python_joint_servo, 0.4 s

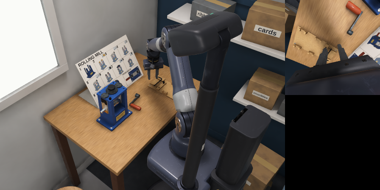R joints 30 50 72 0 58 5, 514 -264 146, -1 0 -100, 57 82 0, 35. Torso joints 540. Base. Camera -315 681 1171, 51 -52 -68, -72 -69 0
arm.servo_j([0.526, 0.865, 1.265, -0.002, 1.019, 0.084])
arm.gripper.move(0.035)
torso.move(0.540)
base.move(0.000, 0.000, 0.000)

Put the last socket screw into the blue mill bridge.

arm.servo_j([0.605, 0.977, 1.140, -0.004, 1.030, -0.307])
